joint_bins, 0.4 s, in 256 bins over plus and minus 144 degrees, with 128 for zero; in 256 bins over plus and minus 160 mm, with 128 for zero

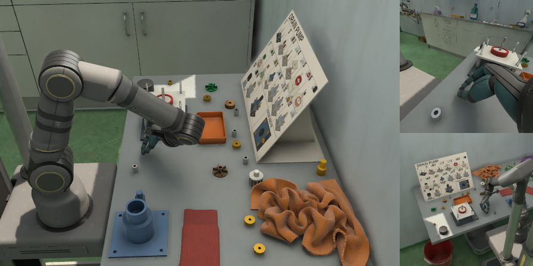R joints -11 11 -5 119 39 87 -91, 270 132 31, -60 -5 -80, -7 100 -1, 2, tips 13 29 104, 13 50 105, 5 37 55. Torso joints 374. Base. Camera 410 -754 809, 1 77 -63, 100 -3 -1

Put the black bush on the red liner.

131 121 125 132 130 120 128 0 128 128 128 129 127 128 128 128 128 128 128 128 128
